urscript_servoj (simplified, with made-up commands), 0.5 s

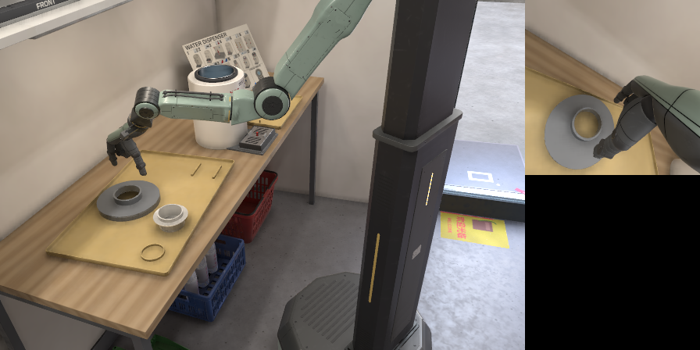R joints -49 31 67 -21 -68 37, 573 490 933, -1 -1 -100, 97 26 -1, 71, tips 20 -5 149, 20 117 150, 8 53 89, -13 48 80. Torso joints 771. Base. Camera -609 1018 1683, 61 -57 -55, -70 -71 -4
servoj([-0.8570, 0.5332, 1.1741, -0.3727, -1.1843, 0.6455])
rq_move(97)
set_thumb([0.020, -0.005, 0.149])
set_index([0.020, 0.117, 0.150])
set_middle([0.008, 0.053, 0.089])
set_ring([-0.013, 0.048, 0.080])
set_torso([0.771])
set_base([0.000, 0.000, 0.0000])

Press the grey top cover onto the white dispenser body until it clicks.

servoj([-0.8842, 0.5932, 0.9031, -0.4291, -0.9888, 0.7611])
set_middle([0.008, 0.053, 0.090])
